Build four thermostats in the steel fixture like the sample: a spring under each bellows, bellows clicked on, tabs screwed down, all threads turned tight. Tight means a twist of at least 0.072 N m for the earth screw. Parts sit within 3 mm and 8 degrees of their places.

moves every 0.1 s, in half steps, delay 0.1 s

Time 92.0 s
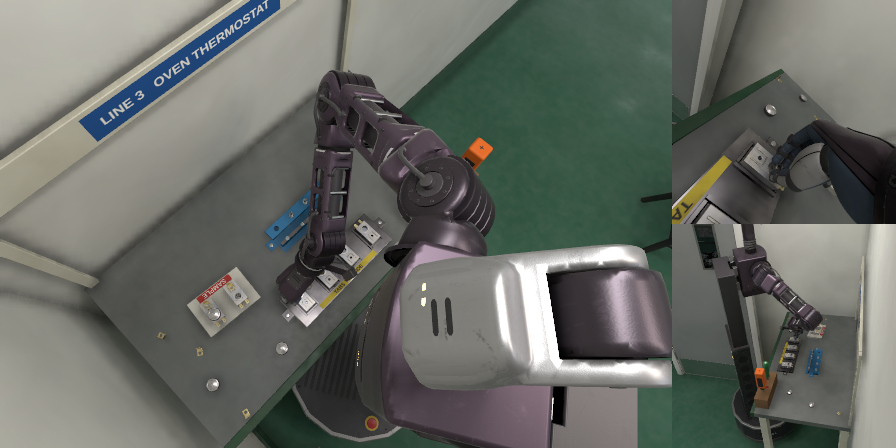C572 R495738286504600503430505429005t513530605i520547605m506548606r492535550l482534545e515653355

Rt500502500i500499500m500499500
Rt500499500i500501500m500501500
Rt500497500i500504500m500503500
Rt500495500i500506500m500506500
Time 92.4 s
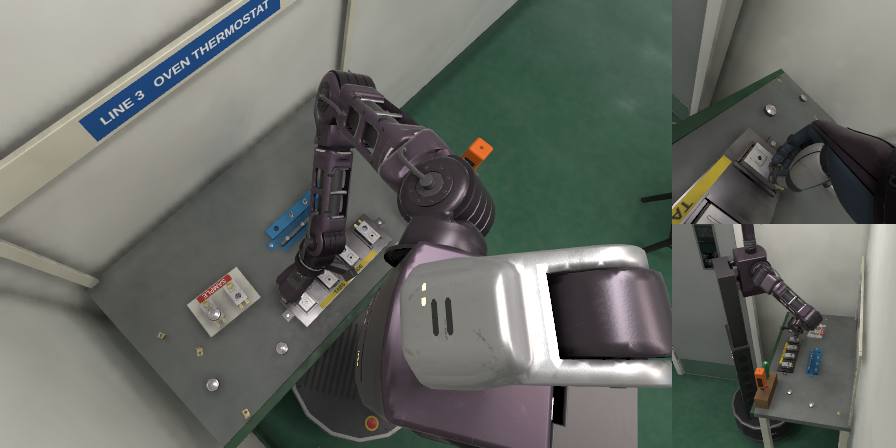C572 R495738286504600503430505429007t513529606i520548605m506548606r492535550l482534545e515653355

Rt500489499i501513500m500513500r500500502l500500501
Rt500491499i500509500m500513500r500499504l500499502
Rt500495499i500505500l500498503
Ri499500500m500501500
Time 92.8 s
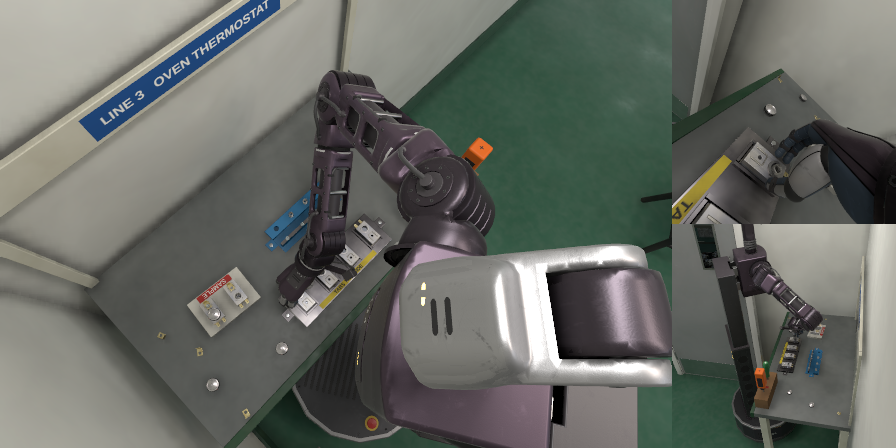C572 R495739286504600503430505429028t513520605i521559605m506561605r492534553l482533547e515653355

Rm500497500r500500502l500500501
R499496498l501500501
R500482500
R499468507l500500501
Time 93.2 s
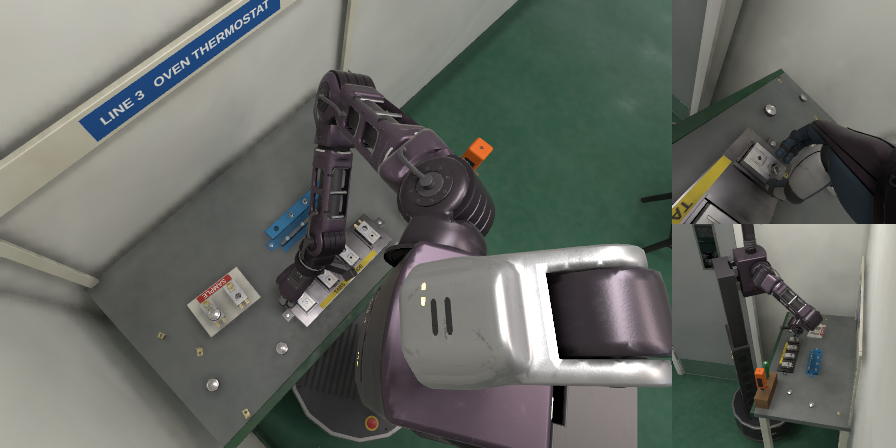C572 R495738286504600503430505429027t513519604i520558605m506559605r492534555l482532549e515653355

R496464529
R493468554
R488478583498500501500l500501501
R486488602499500503500
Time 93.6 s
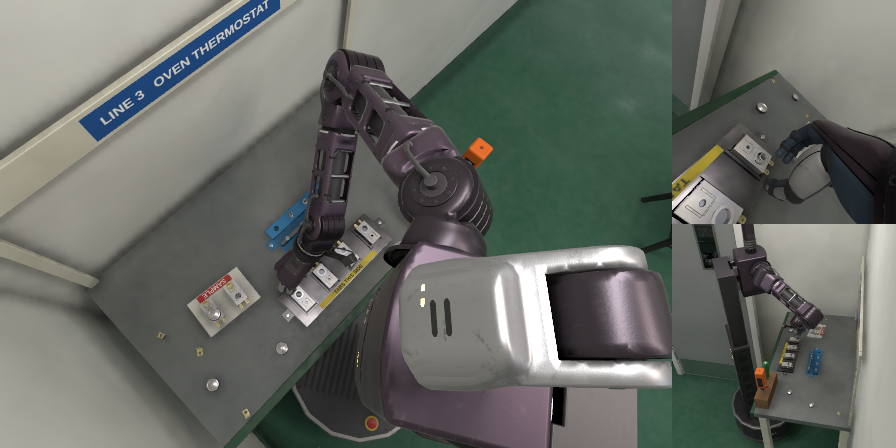C572 R494731294504600503430504429027t513519604i520558605m506559605r492534555l482532550e518646359

R485500618499500503500
R483506623499500503500
R483512623497500504500
R483516614
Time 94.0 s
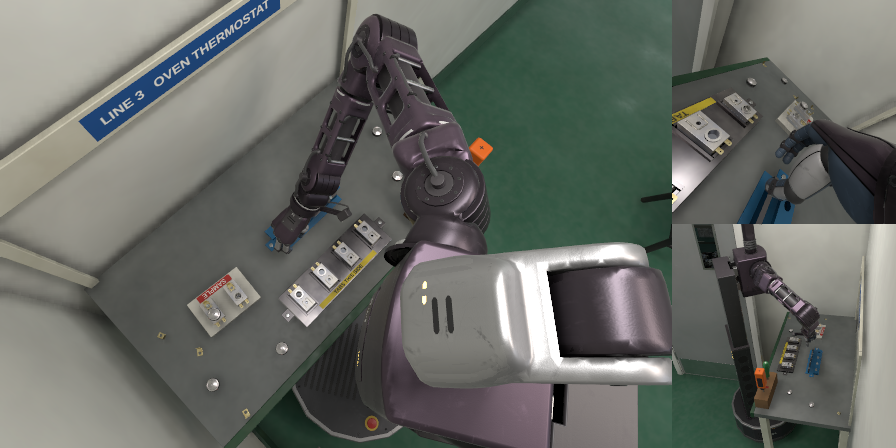C572 R491731318501600501430502429027t513519604i520558605m506559605r492534555l482533550e528635366

R489522585
R492524557
R496522529500500500500
R497518512
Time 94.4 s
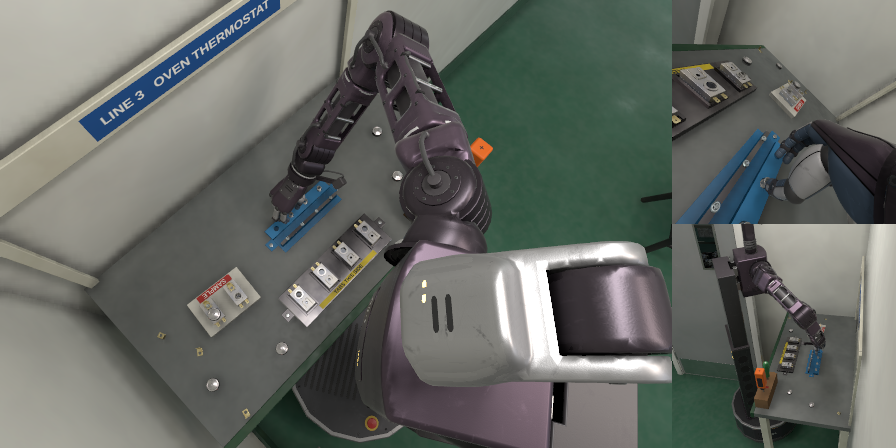C572 R489736335501600500430501428027t513519604i520558605m506559605r492534555l482533550e533634367

R497512504
R498506501
hold
R501500497
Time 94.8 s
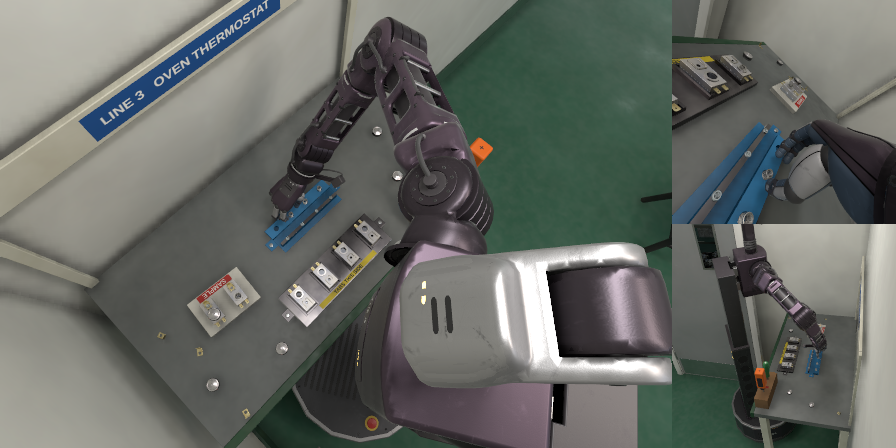C572 R488738336500600500430500428027t513519604i520558605m506559605r492534555l482533550e533637366

hold
R501500497
R499500498
hold
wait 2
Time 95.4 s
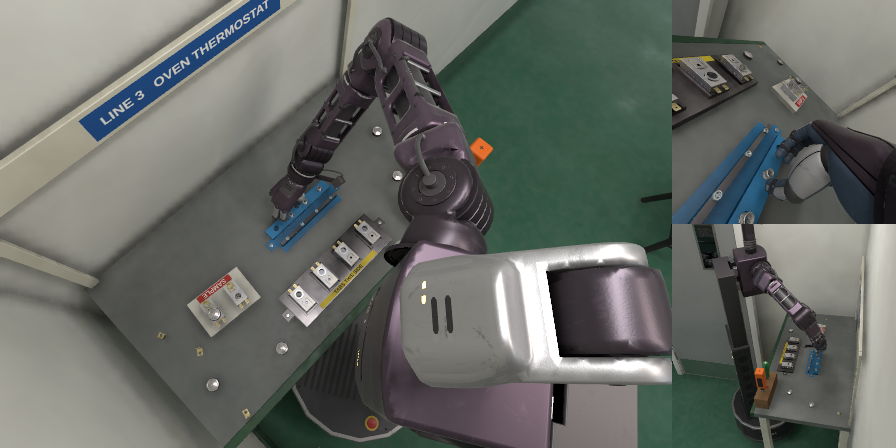C572 R488738336500600500430500429027t513519604i520558605m506559605r492534555l482533550e533637366

R499512498499500503500
R500524500
R502526499
R499518498
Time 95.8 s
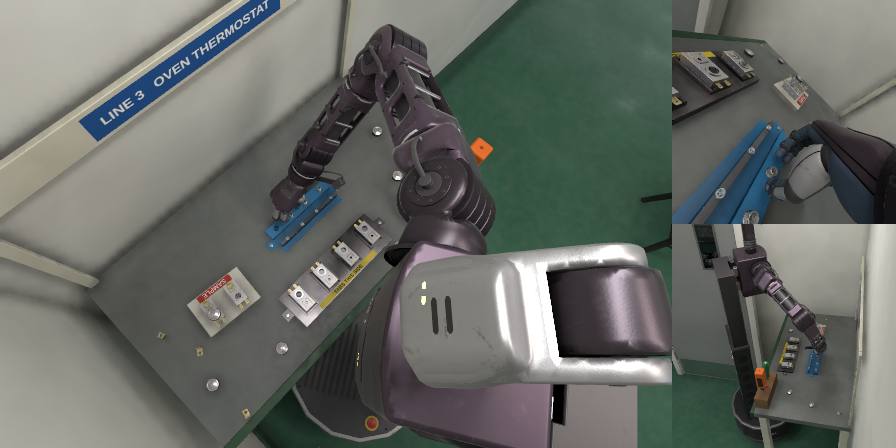C572 R488741336499600500430499428027t513519604i520558605m506559605r492534555l482533550e534640365

R499512498
hold
R499502498
hold
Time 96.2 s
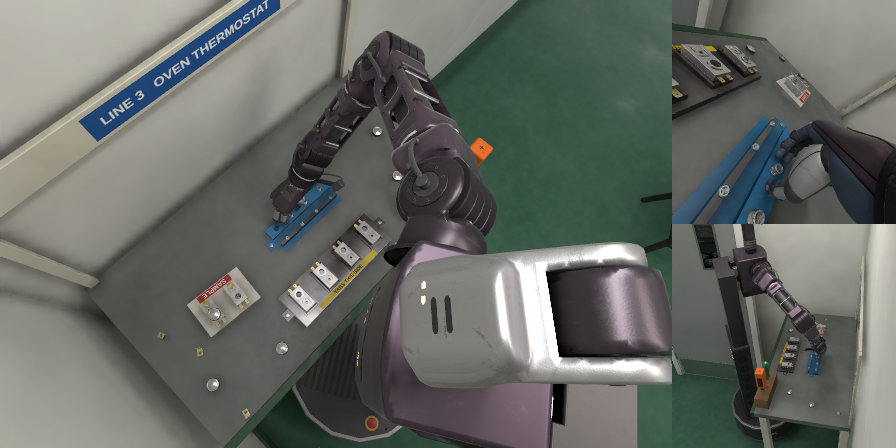C572 R488744336499600500430499429027t513519604i520558605m506559605r492534555l482533550e533642364

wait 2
Rt499505500i500495500m500495500
hold
Ri500495500m500495500
Rt500504500i500495500m500495500
Rt500504500i500495500m500495500
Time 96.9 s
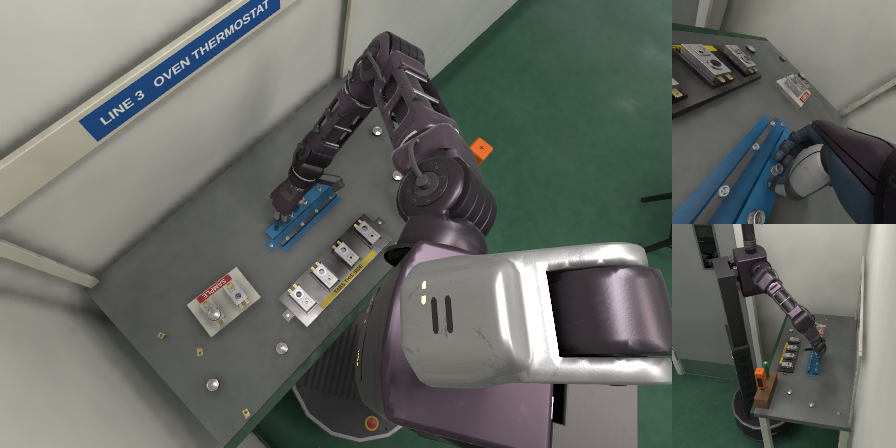C572 R488744336499600500430499428018t512524604i520554605m506554605r492534555l482533550e533642364

Rt500504500i500495500m500495500
Rt500504500i500495500m500495500
Rt500504500i500495500m500495500
Rt500501500i500494500m500494500
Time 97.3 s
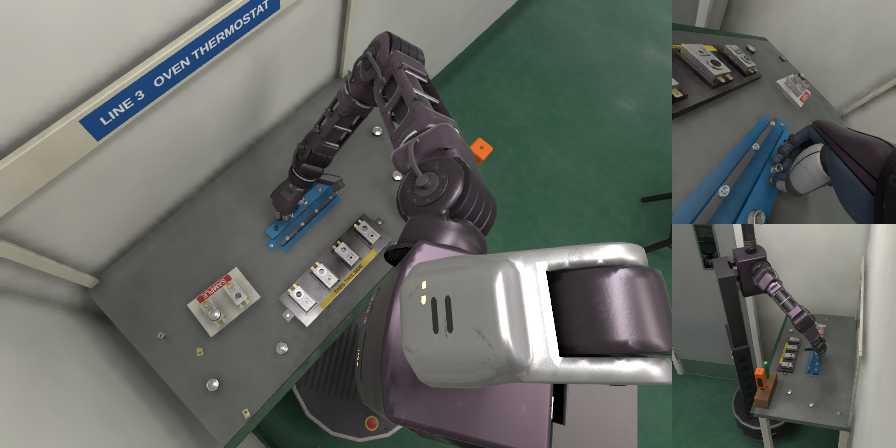C572 R488744336499600500430499428008t512528605i520548606m506549605r492534555l482533550e533642364

Rt500503499i500498499m500498499
Rt501507497i499498498m499498498r500500498l500500498
Rt501508497
R499492498t501509498i499497499m500496499r500500497
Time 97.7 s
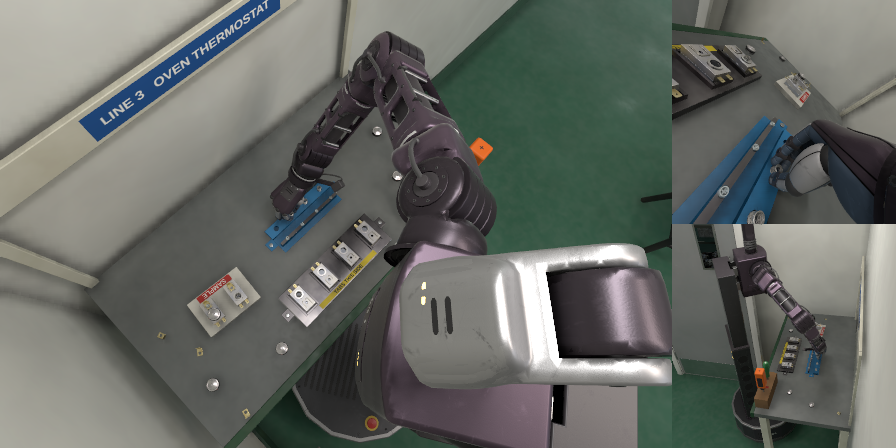C572 R488744336499600500430499429006t512528605i520546605m506546606r492534555l482533550e533642364

R501476497t501507499i499495499m500496499l501500498
R506462488r500500498
R514456473
R523458451t500507498r499501498l500500498
